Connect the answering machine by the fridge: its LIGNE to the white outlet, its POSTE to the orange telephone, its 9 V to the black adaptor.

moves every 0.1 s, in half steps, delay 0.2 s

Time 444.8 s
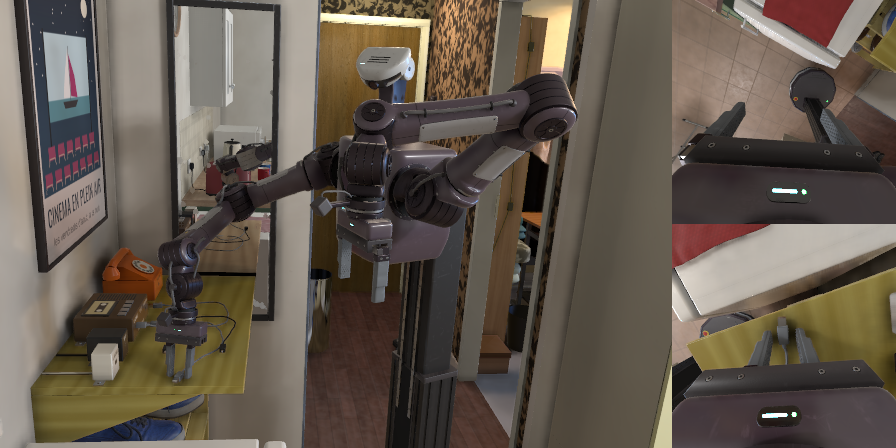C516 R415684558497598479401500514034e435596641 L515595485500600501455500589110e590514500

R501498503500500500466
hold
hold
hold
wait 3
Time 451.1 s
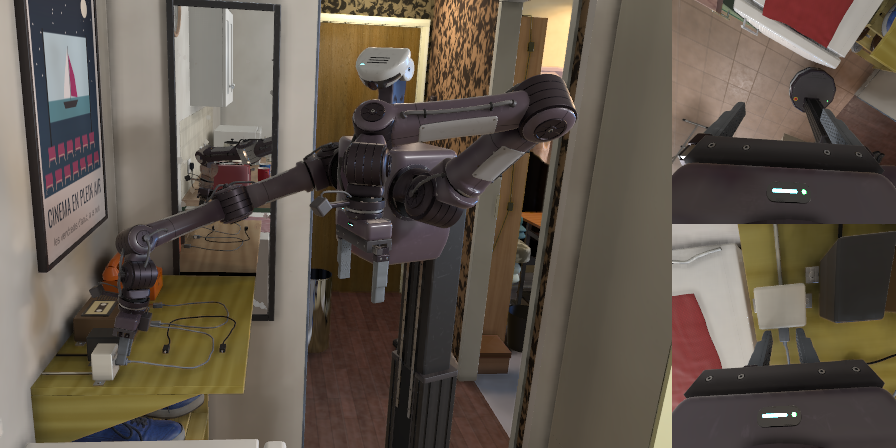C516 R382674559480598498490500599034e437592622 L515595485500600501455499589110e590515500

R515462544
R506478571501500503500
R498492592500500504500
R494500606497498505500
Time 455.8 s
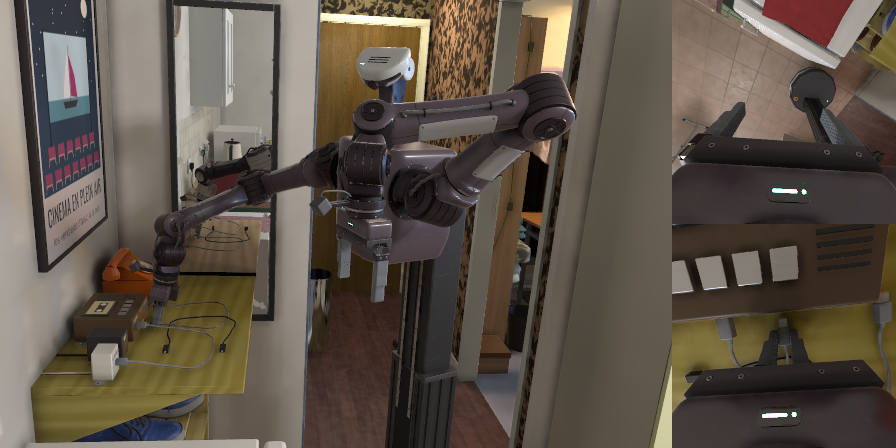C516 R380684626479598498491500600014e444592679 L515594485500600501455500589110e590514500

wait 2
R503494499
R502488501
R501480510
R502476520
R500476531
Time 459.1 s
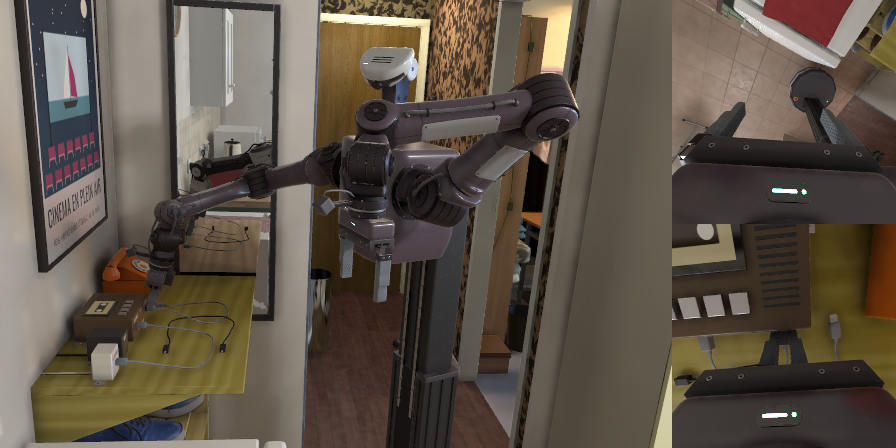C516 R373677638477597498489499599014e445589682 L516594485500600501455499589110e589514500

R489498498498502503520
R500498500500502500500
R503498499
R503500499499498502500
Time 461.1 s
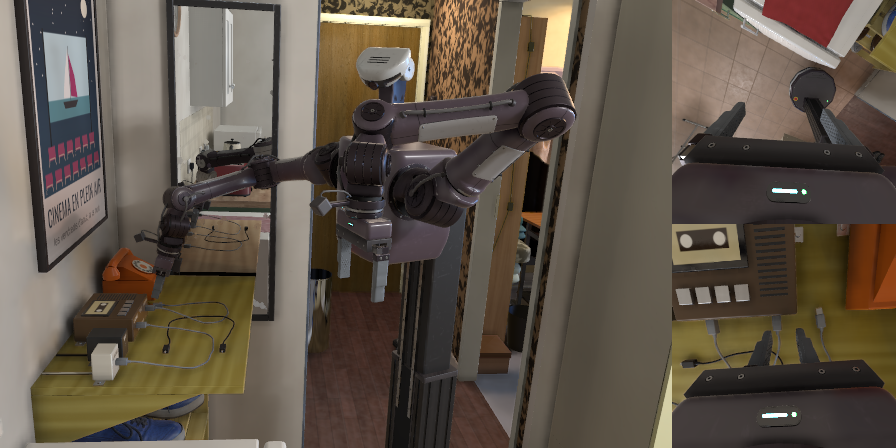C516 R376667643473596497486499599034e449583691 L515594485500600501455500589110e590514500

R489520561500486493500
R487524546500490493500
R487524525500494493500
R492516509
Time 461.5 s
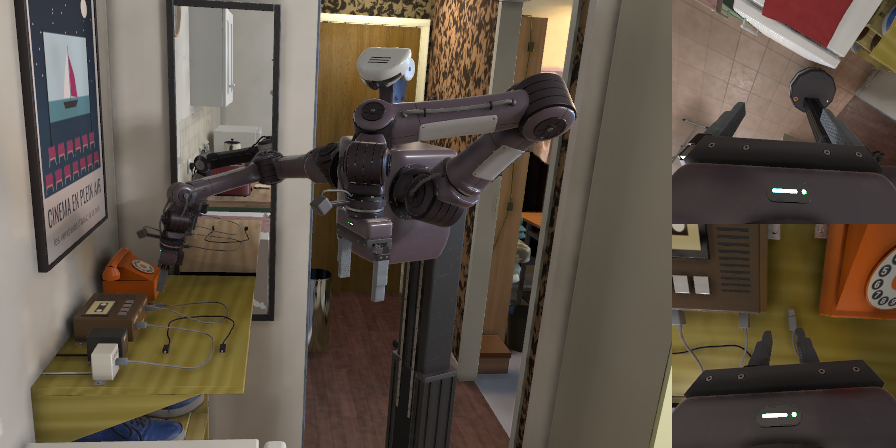C516 R374669657477597495476499597034e452580696 L515594486500600500455500589110e589514500

R497508501501498498500
hold
R503498499
hold
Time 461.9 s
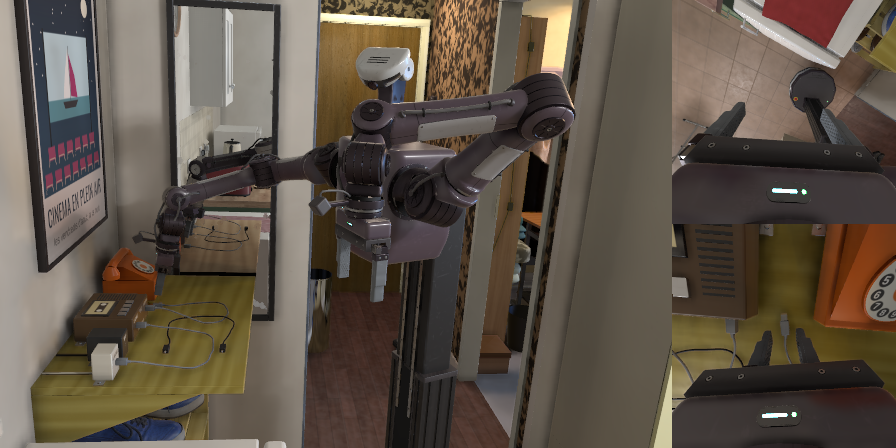C516 R372673659480598495474500596034e450582693 L515594485500600500455500589110e589514500

hold
hold
R500516500
R499534502
R502542501
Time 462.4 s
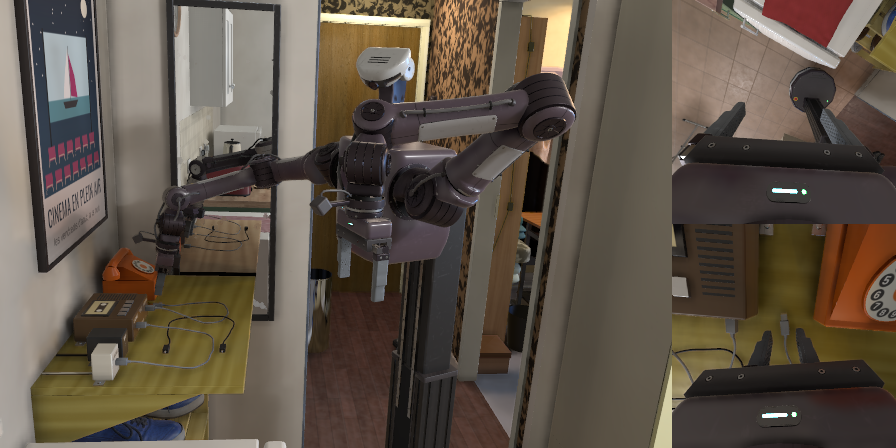C516 R372673659480598495474500596034e450582693 L515594486500600500455500589110e589514500

R502540501
R502530501
R502518501
R504508500
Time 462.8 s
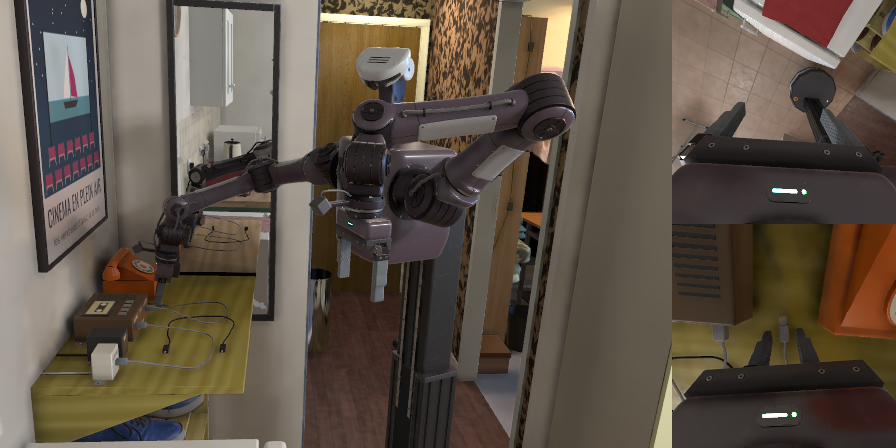C516 R372682659480598495474500596034e449586690 L515594485500600500455500589110e589514500

hold
hold
hold
hold
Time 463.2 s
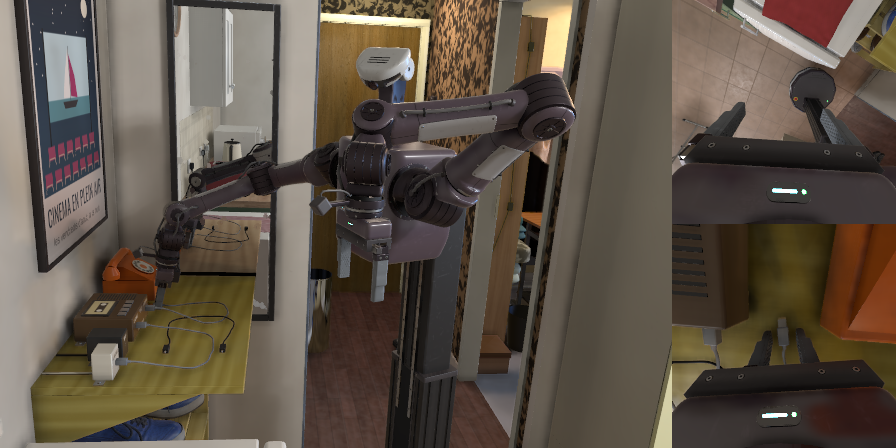C516 R372684659480598495474500596034e449587690 L515594485500600500455500589110e590514500

hold
hold
R501496498
hold
hold
hold
R503498499500500500466
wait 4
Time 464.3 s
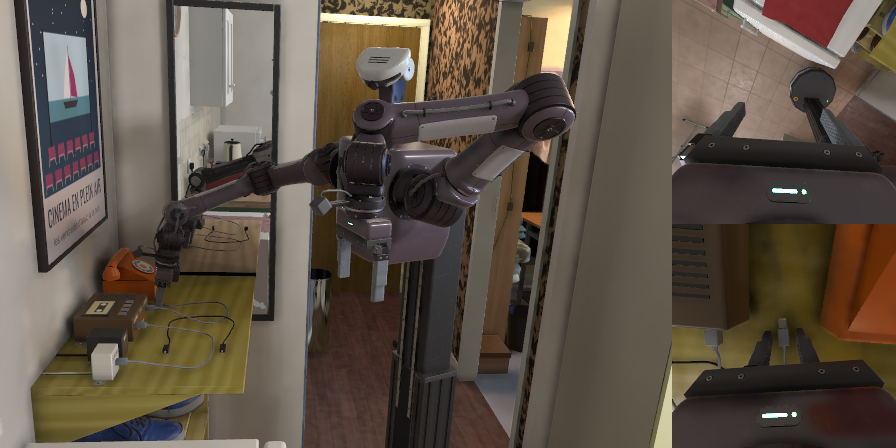C516 R371684659480598495474500596034e449587689 L515594485500600500455500589110e590514500

hold
hold
hold
hold
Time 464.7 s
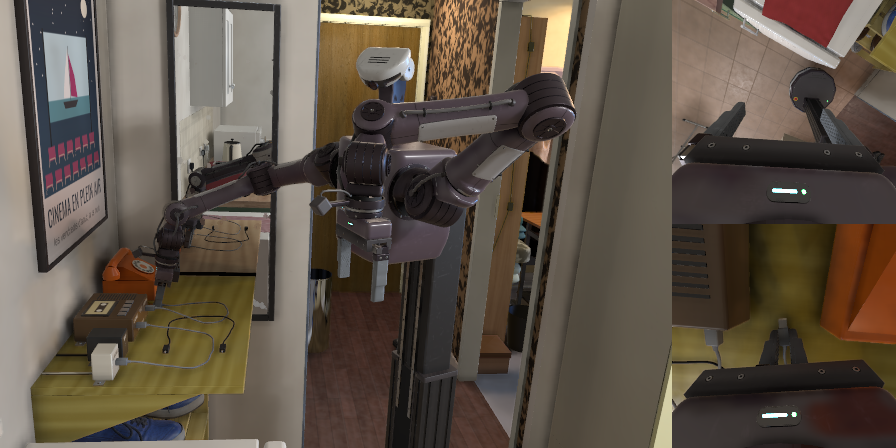C516 R371684659480598495474500596014e449587689 L515594485500600500455500589110e590514500

hold
R506494501
R511486502
R516478508500502500500
R520474517500504500500
R519474539500506500500
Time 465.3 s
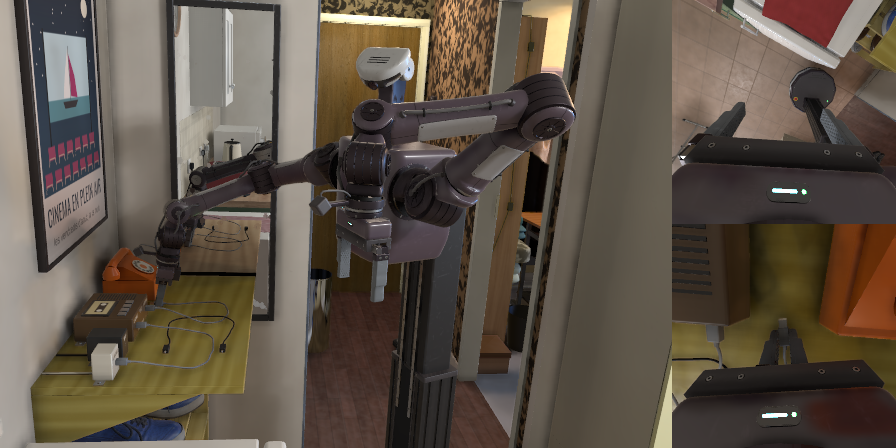C516 R373682660480598495474500597014e450585692 L515594485500600500455500589110e590514500

R513476559498508499500
R506486579498512499500
R499494591500516500500
R497496582500514500500
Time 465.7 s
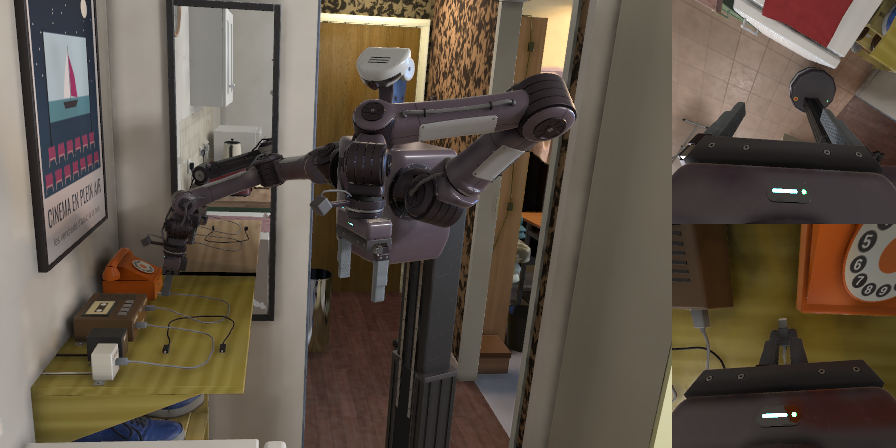C516 R375677670480598495479500598014e454582696 L515594485500600501455500589110e590514500

R499498564500510500500
R500498539502506501500
R500496519502504501500
hold
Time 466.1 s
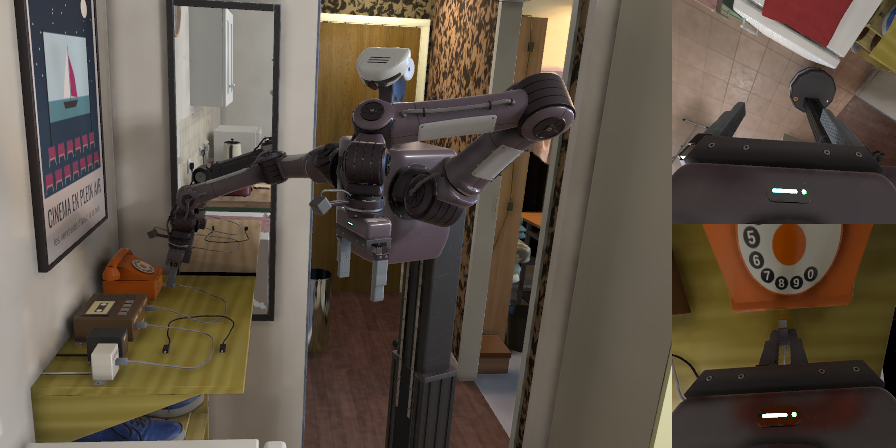C516 R374677687480598497489500599014e456580699 L515594486500600500455500589110e589514500

R502498501
R503498499
hold
hold
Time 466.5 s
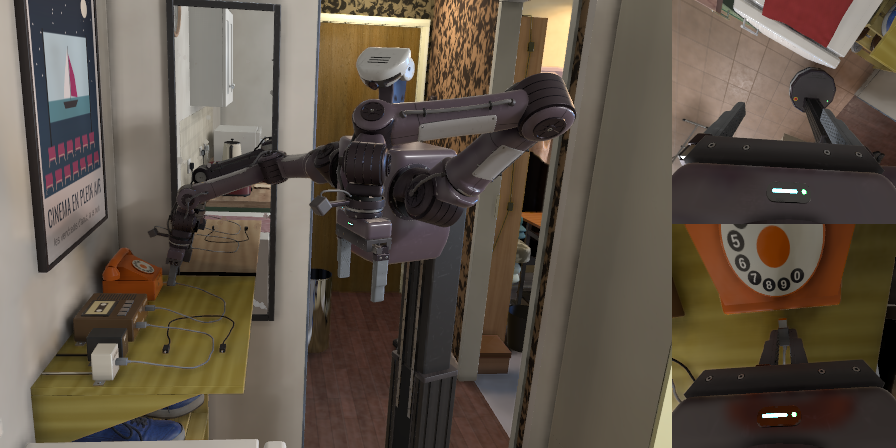C516 R374677688480598498490500599014e456580699 L515594485500600500455500589110e589514500

R498498499
R494498499
R489496498
R488496497
R488498497e484502484
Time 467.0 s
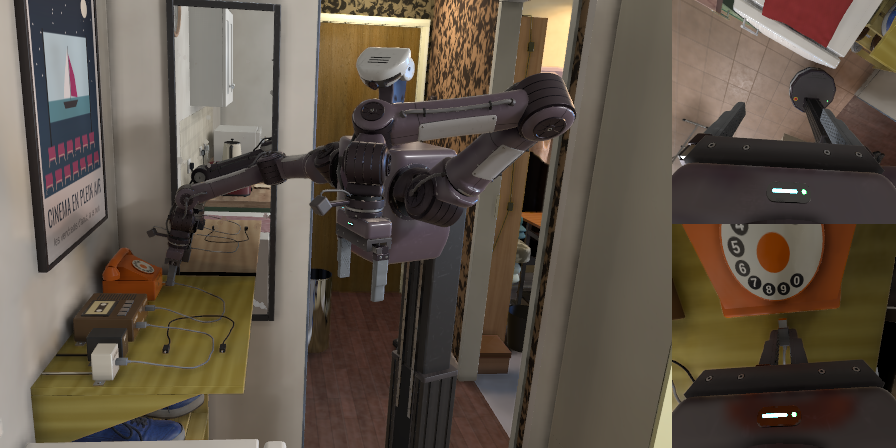C516 R373677688480598498490500599014e455580698 L515594486500600500455500589110e589514500

R488498497
R488496497501500503500
R485496498500500504500
R480496498500500504500
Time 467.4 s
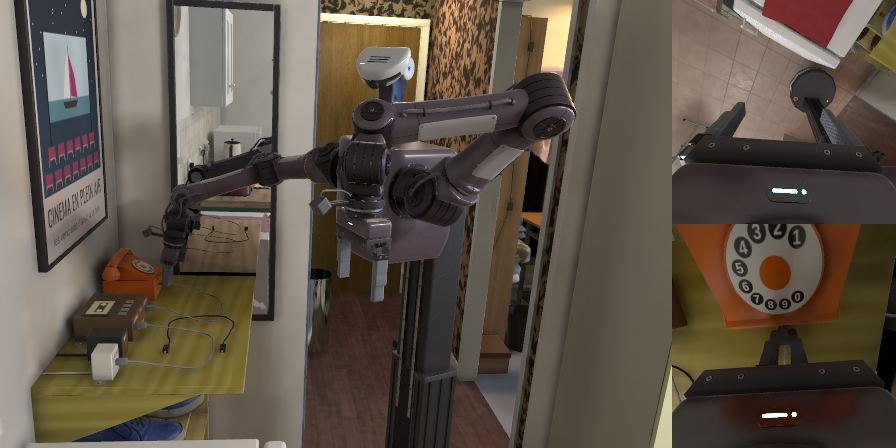C516 R369677688480598498490500599014e452581695 L515594486500600500455500589110e589514500

R476496497499500506500
R476496497
R479496497500500507500
R478496498
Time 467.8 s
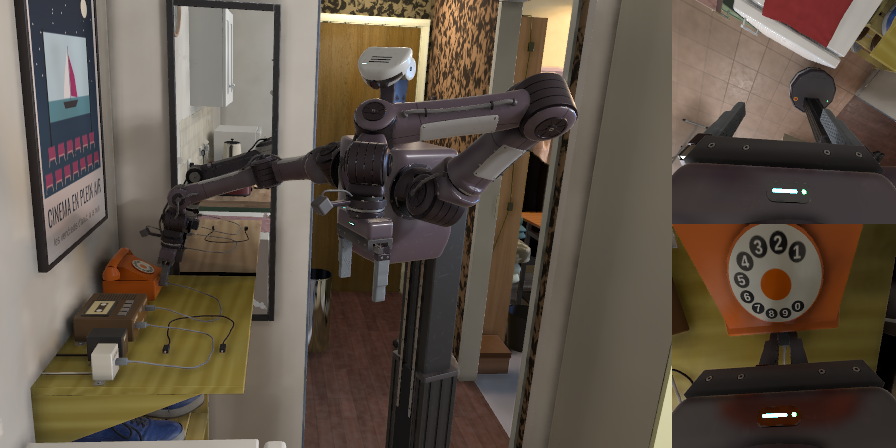C516 R368677687479598498490500599014e450582692 L516594485500600501455499589110e589514500

hold
hold
R491496499500500504520
R500498500500500500500
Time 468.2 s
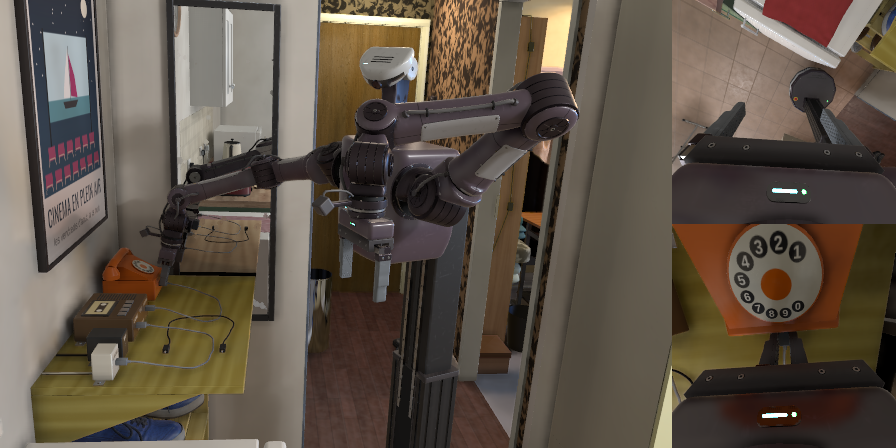C516 R368677687479598498490500599014e450583692 L516594485500600501455499589110e589514499

R503498499
hold
hold
hold
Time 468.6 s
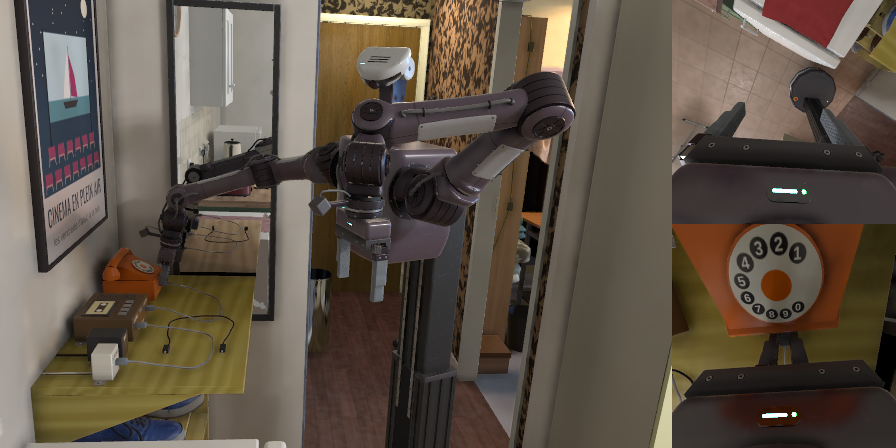C516 R367677687480598498490500599022e450582693 L515594485500600500455500589110e589514500

hold
hold
hold
hold
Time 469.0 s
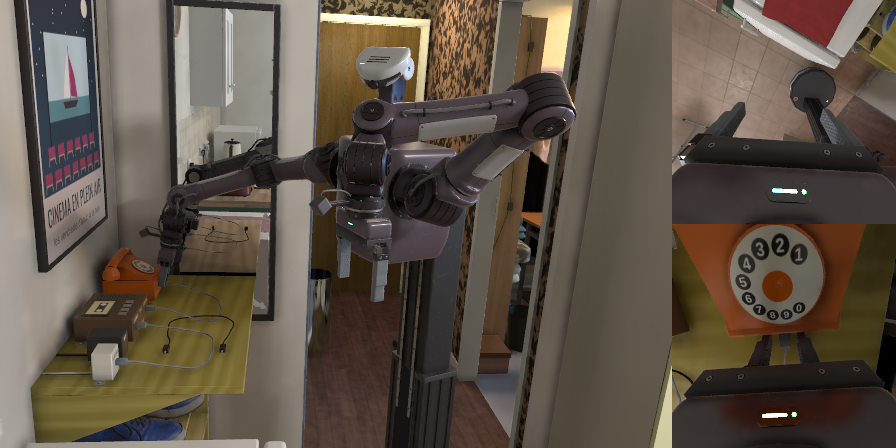C516 R367677687480598498490500599034e451582693 L515594486500600500455500589110e589514500

hold
R505488499
R512478500
R518462501501500503500
R525450497501498505500
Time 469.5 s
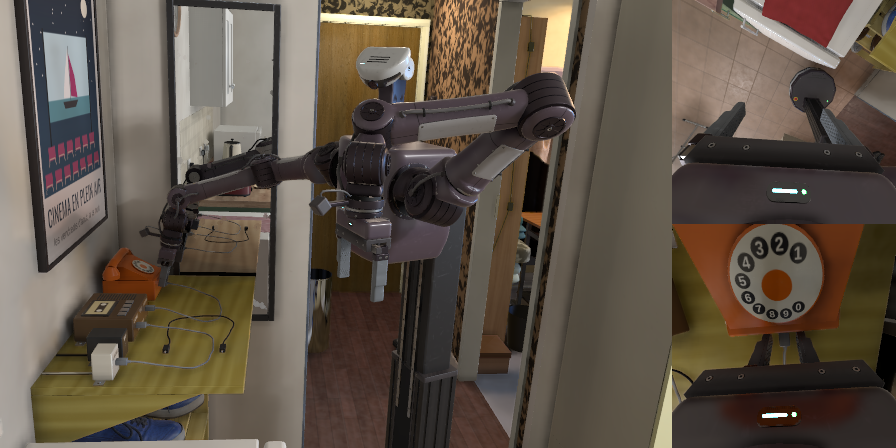C516 R368677687480598498490500599034e451582694 L515594486500600500455500589110e589514500

R534450486501492505500
R543458467503484507500
R548474443504472509500
R554490422505464510500
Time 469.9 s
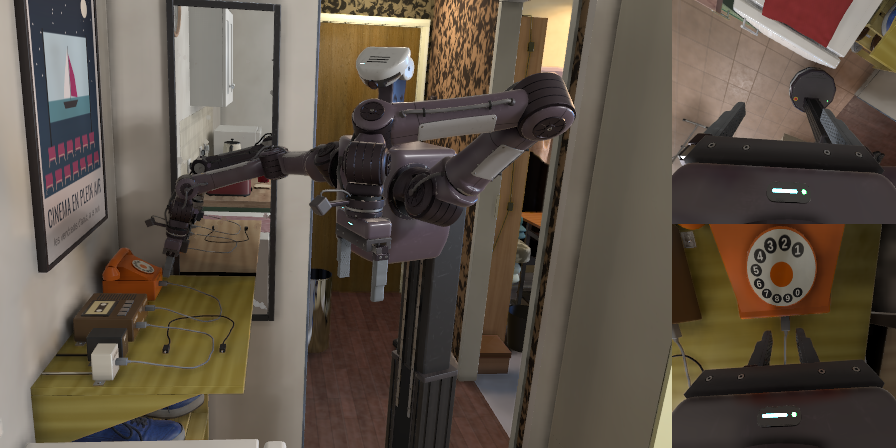C516 R372668686477597498487499599034e458575701 L515594486500600500455500589110e590514500

R560498412505458510500
R563500407505456510500
R565502408507456509500
R566502406505454508500
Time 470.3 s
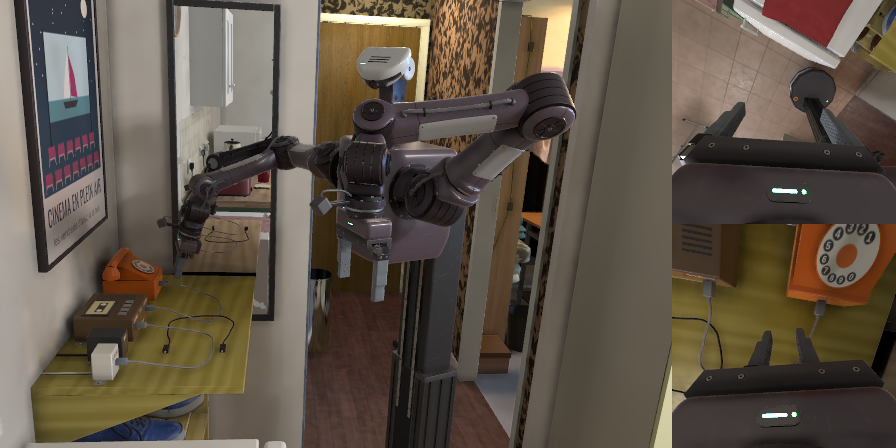C516 R384664671470595495462493592034e465568707 L515594485500600500455500589110e589514500

R563500407503454507500
R564502405502454504500
R562502404501454503500
R564500405501454503500
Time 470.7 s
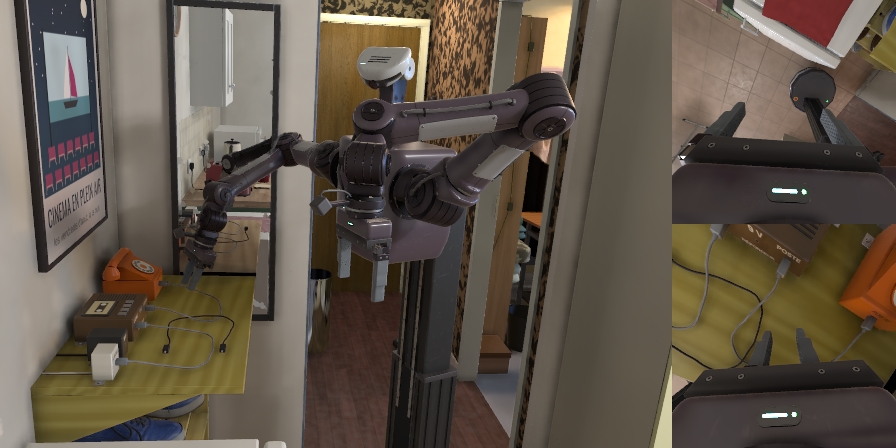C516 R398665651467594488434486574034e467566708 L515594485500600500455500589110e589514500

R564502405503454502500
R563502407503454502500
R566502406502454501500
R566502406501456498500e462542466
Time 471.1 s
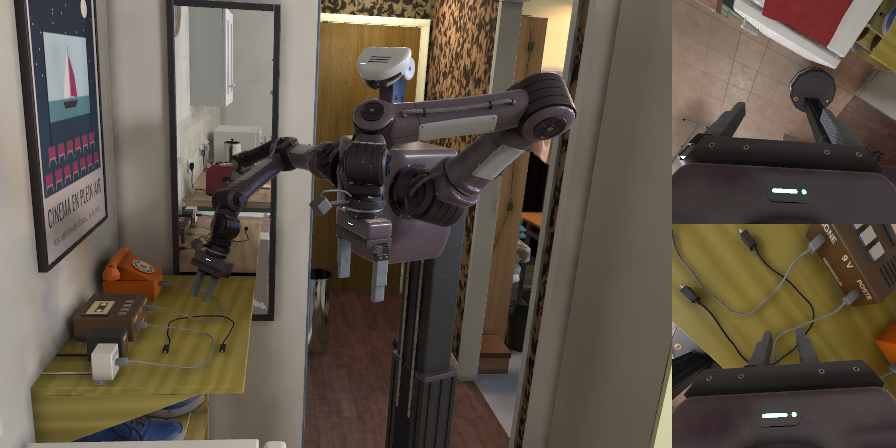C516 R412666629471593479413483545034e464571706 L515594485500600500455500589110e589514500

R563502407504456498500e452544455
R557504413504458498500
R547516430503466495500
R535526449503476495500
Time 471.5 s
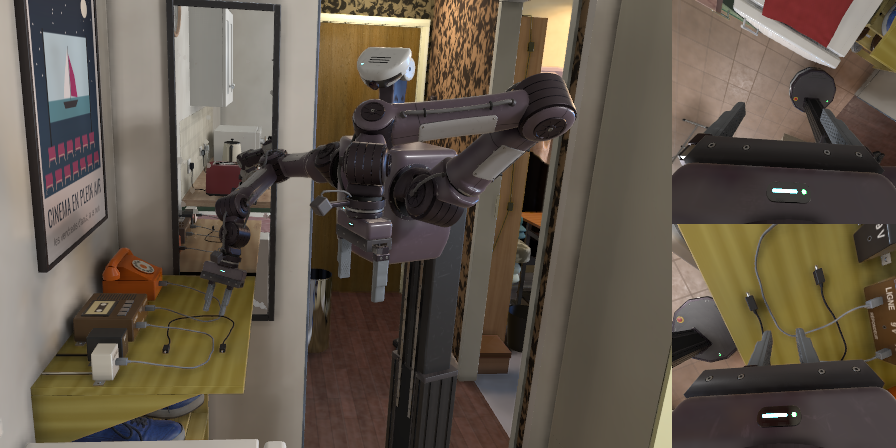C516 R426666608480594472402483512034e455580698 L515594485500600500455500589110e589514500

R519524472503488495500
R507520492503496495500
R502510501
R502504501
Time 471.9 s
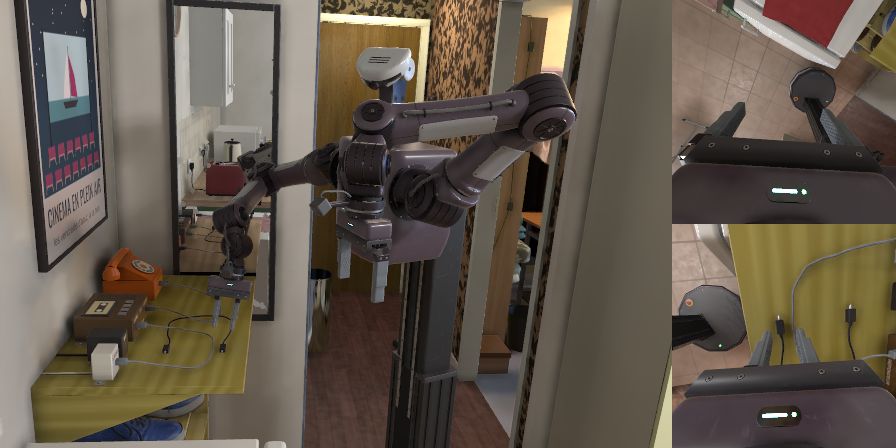C516 R434671596489595472401486493034e449588689 L515595485500600501455500589110e589514500

hold
hold
hold
hold
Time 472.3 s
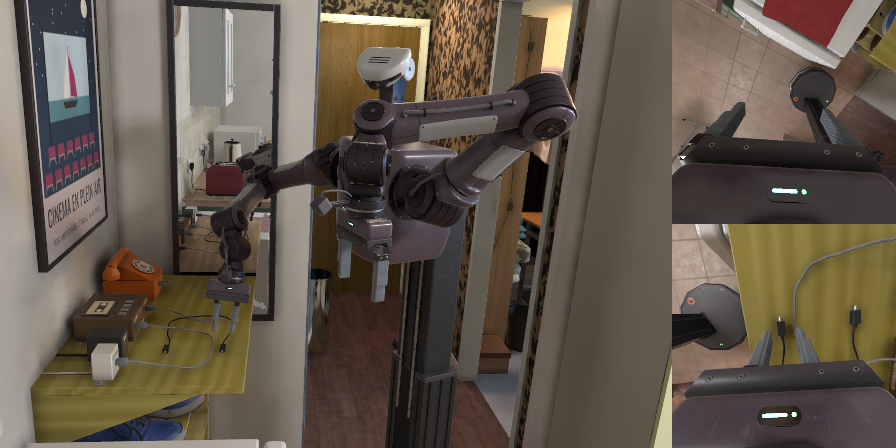C516 R434673596490596472401488492034e449589688 L515594485500600501455500589110e589514500

hold
R501500503
hold
R502498504
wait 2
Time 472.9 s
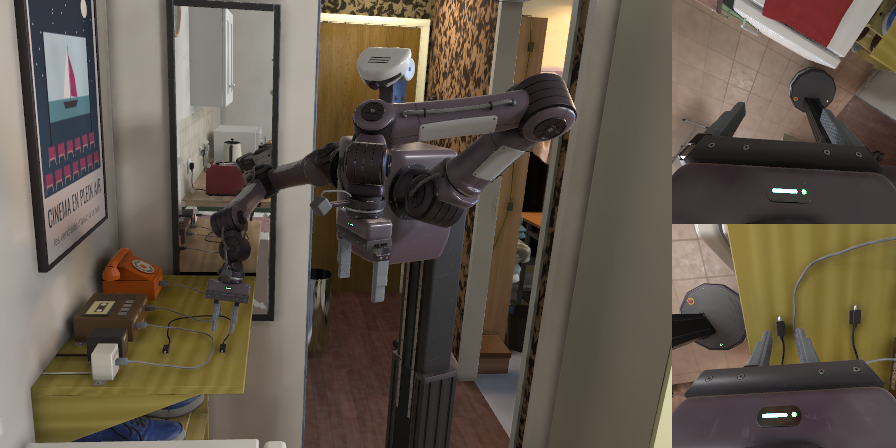C516 R433673596490596472401488492034e449589688 L515594485500600501455500589110e589514500

R504516498505500491500
R503532495509500485500
R502540497508500486500
R502538497507500488500
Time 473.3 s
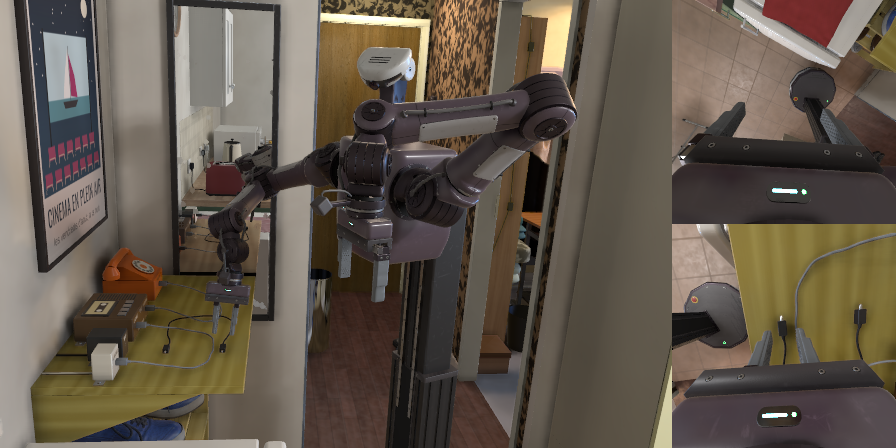C516 R434675596494597475401492492034e448590687 L515594485500600500455500589110e589514500

R504530500
R503520502502500497500
R502510504
hold
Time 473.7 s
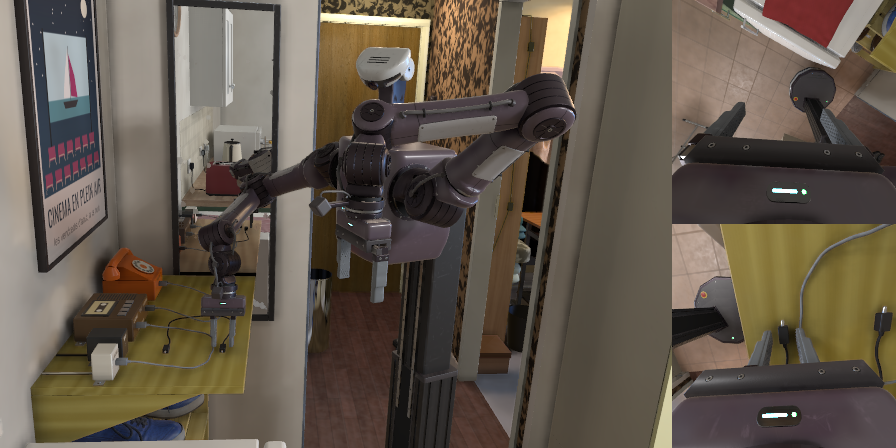C516 R434683595502598479400500492034e446595680 L515594485500600501455500589110e590514500

hold
hold
R502498501500500500466
R502498501
hold
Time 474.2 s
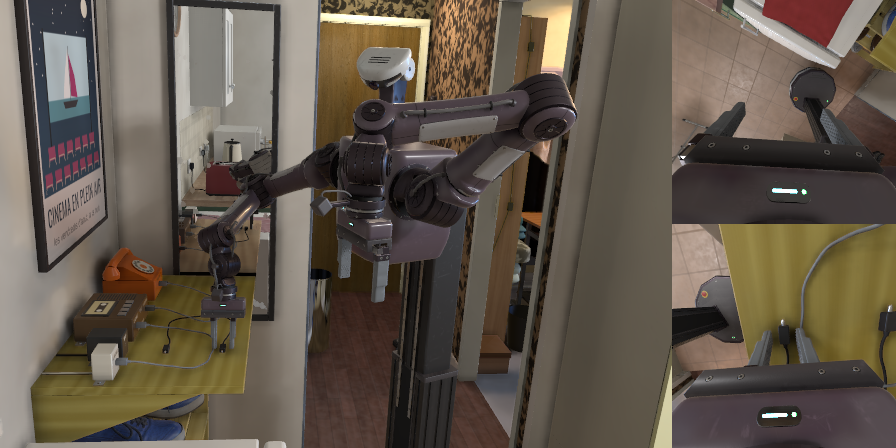C516 R434684595502598479400500492034e446595680 L515594485500600501455500589110e589514500

hold
hold
hold
hold
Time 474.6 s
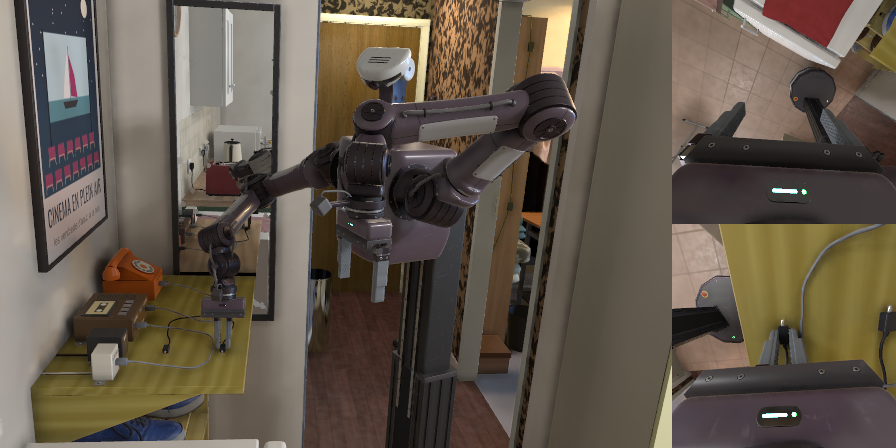C516 R434684595502598479400501492014e446595680 L515594485500600501455500589110e589514500

hold
R502490501498500503500
R502480501496500507500
R498468503494502510500
R494458506492506514500
R484456511492516514500
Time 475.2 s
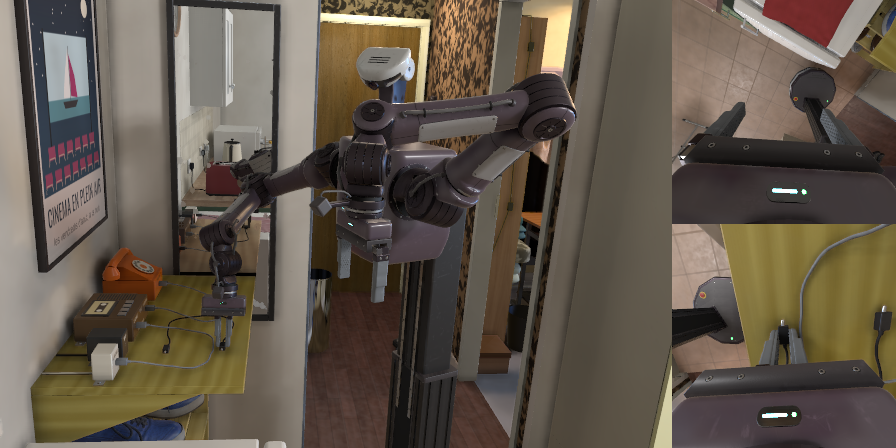C516 R434681595499597477400497492014e447593683 L515594485500600501455500589110e589514500

R470458519491528511500
R454472526492542505500
R440486534496554500500
R432494539499562495500
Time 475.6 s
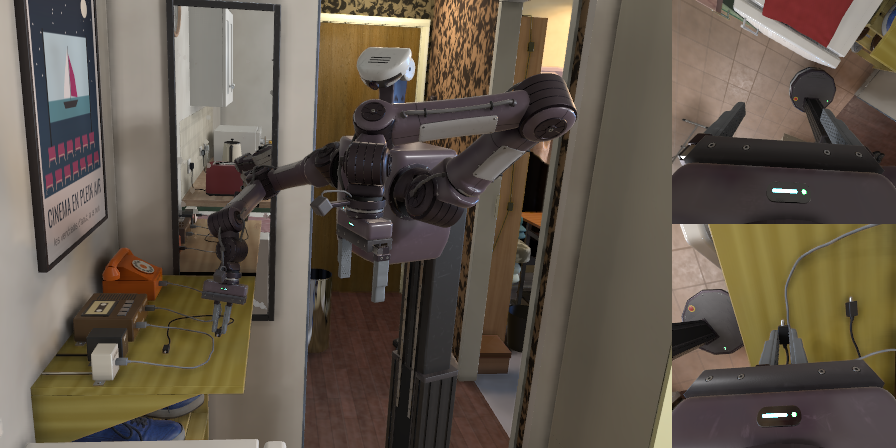C516 R430672598487595473401488505014e449589689 L515594485500600501455500589110e589514500

R430498539497566493500e494494494
R431500540497566493500e492496490
R430498542499566495500e490500489
R430498542497566493500
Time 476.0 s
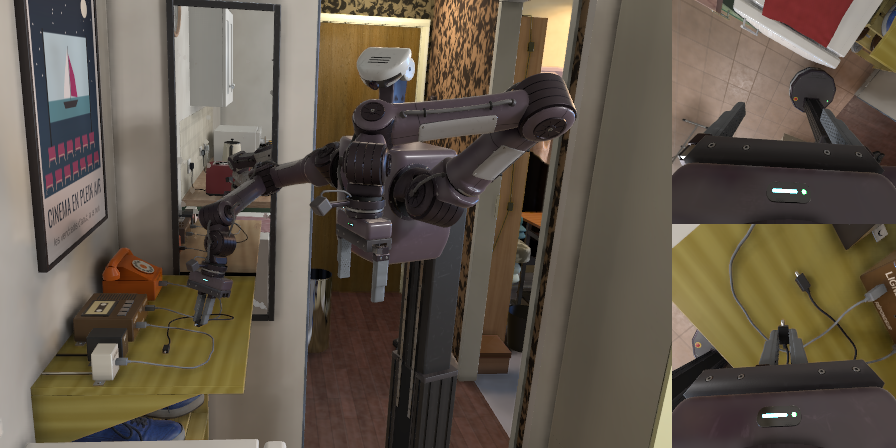C516 R415671605479595478413492549014e450587690 L515594485500600501455500589110e589514500

R431498540497566493500
R431500540497564493500
R434504540499560495500
R439510536499550495500
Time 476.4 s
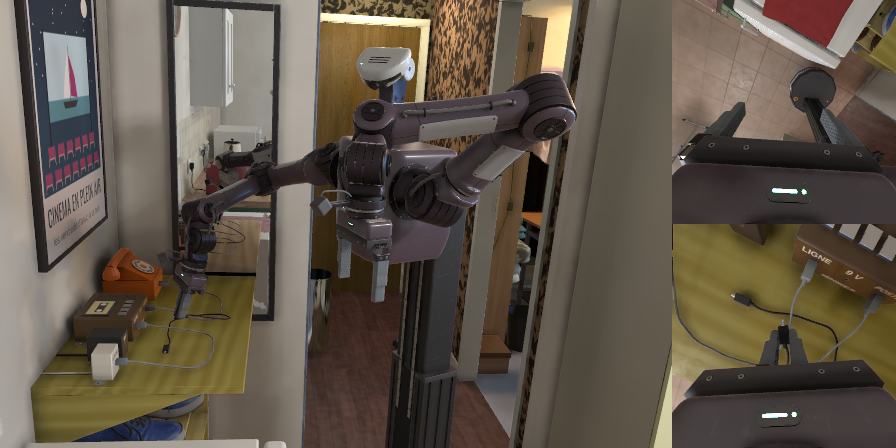C516 R397671615475596489453498588014e447588687 L515594485500600500455500589110e589514500

R446516531499538495500
R460518525500524496500
R473518519500512496500
R484512511
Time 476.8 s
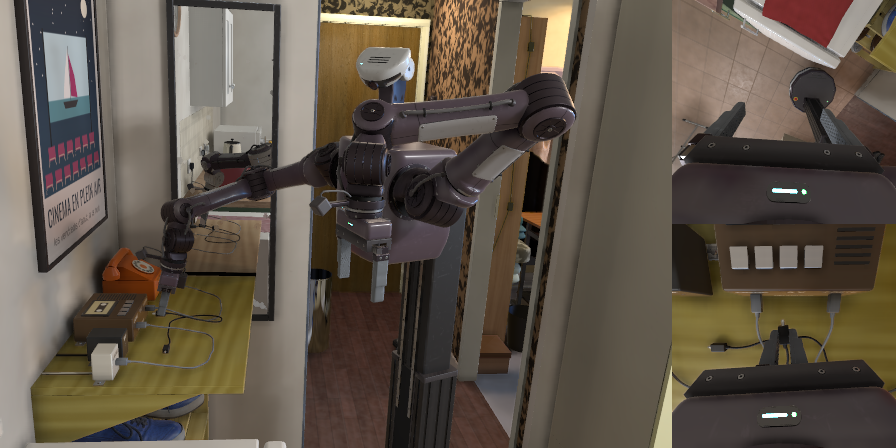C516 R383674623478597497487500599014e444591681 L515594485500600501455500589110e590514500

R494506506
R498502503
R502500501
hold
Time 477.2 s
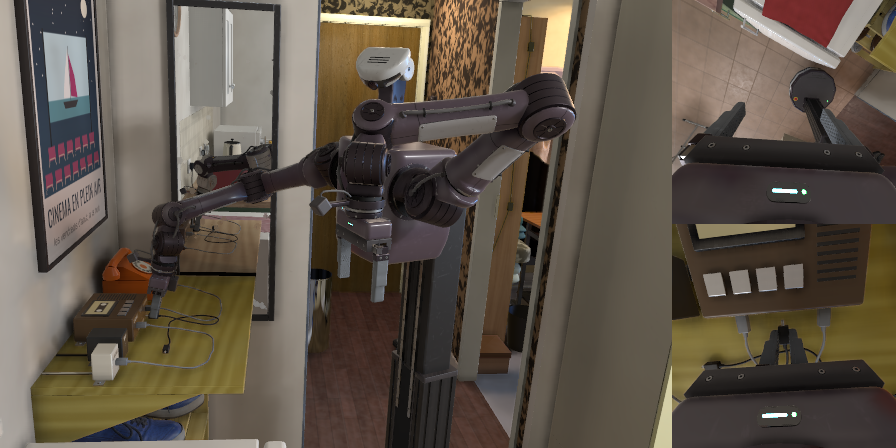C516 R380677625479598498490500599014e443591679 L515594485500600501455500589110e590514500

hold
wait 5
R500498500
R496496500
R491496499
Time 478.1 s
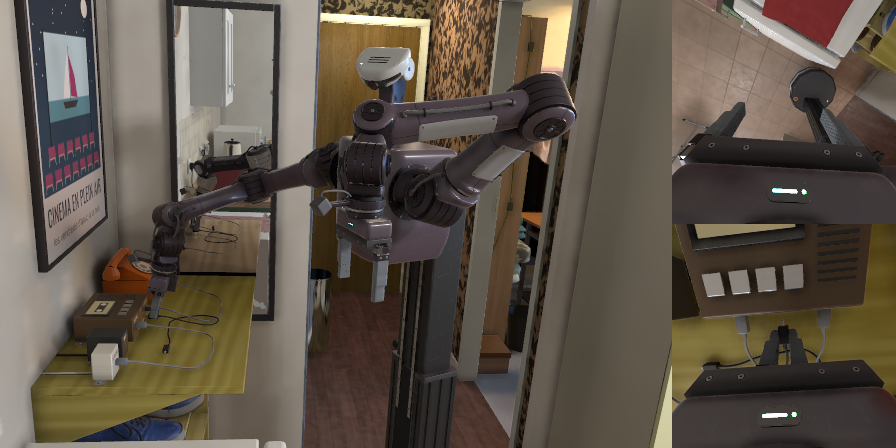C516 R379677625479598498490500599014e443592679 L515594485500600501455500589110e590514500

R488498497
R488498497
R488498500
R486498501501500503500
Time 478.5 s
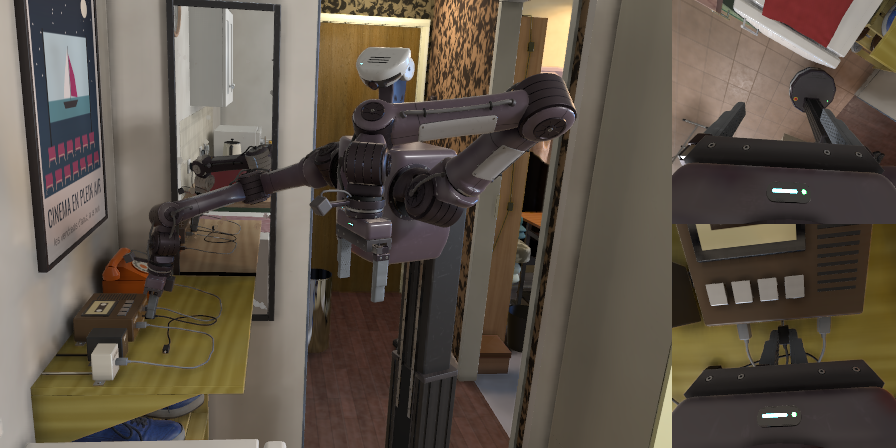C516 R377677624479598498490500599014e442592677 L515594485500600501455500589110e590514500

R481498500500500504500
R476496497499502506500
R469496498498502508500
R469496498
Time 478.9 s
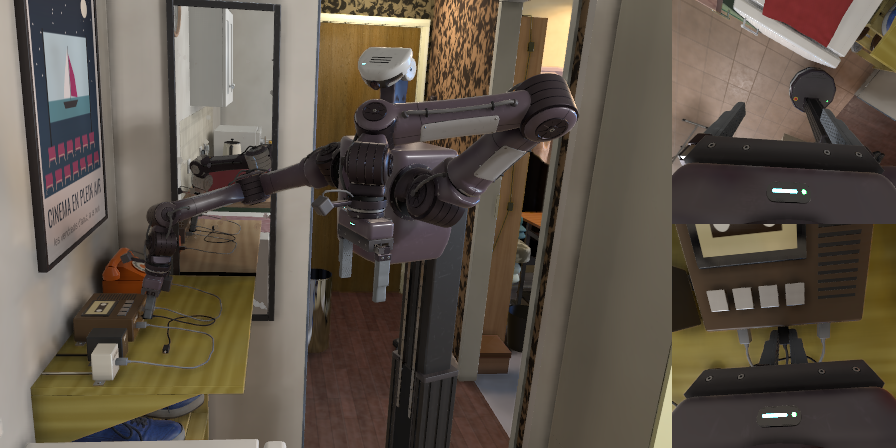C516 R376677624480598498489500599014e442592675 L516594485500600501455499589110e590514500

R471496499499502509500
hold
hold
hold
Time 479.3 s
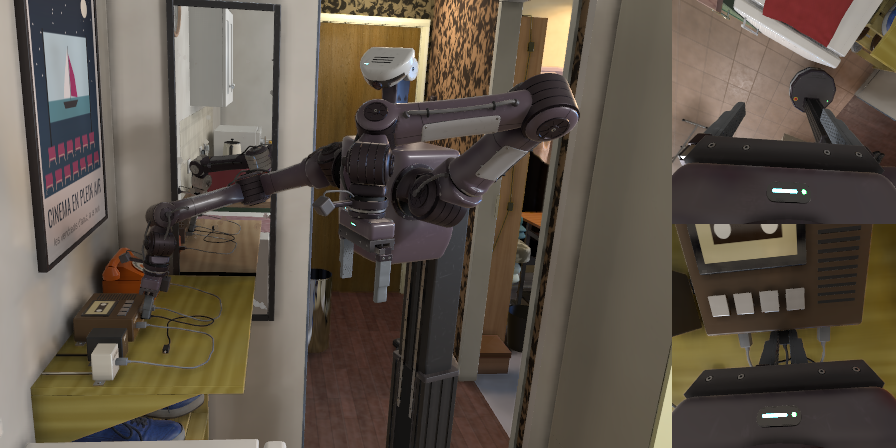C516 R374677624479598499490499599014e441592674 L516594485500600501455499589110e589514500

R487496499497500505520
R499498502497500501500
R502498501
hold
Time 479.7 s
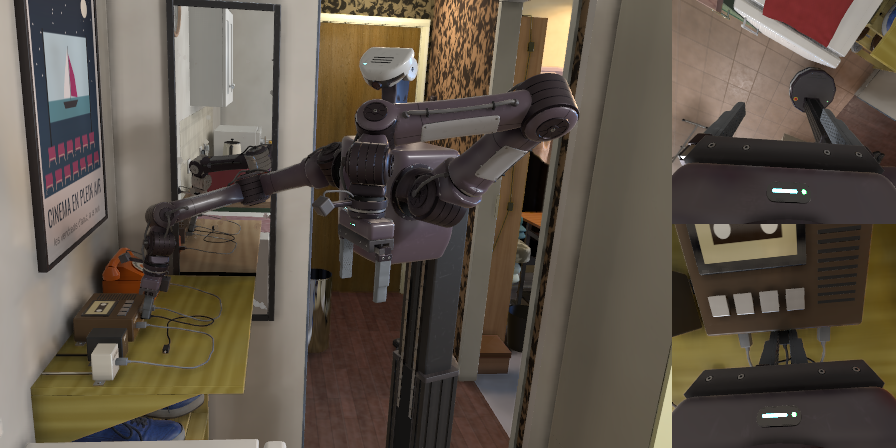C516 R374677624480598498490500599014e441592674 L516594485500600501455499589110e589514500

hold
hold
hold
hold
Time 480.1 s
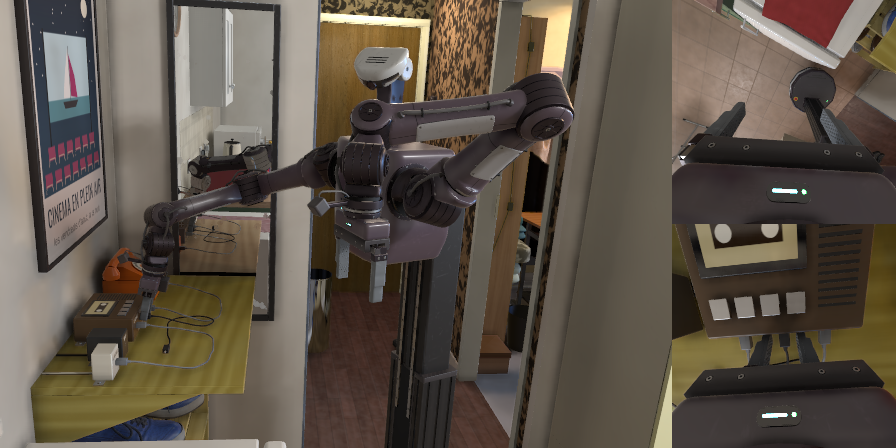C516 R374677624479598498490500599034e441592676 L515594485500600500455500589110e590515500

hold
hold
hold
R504490500
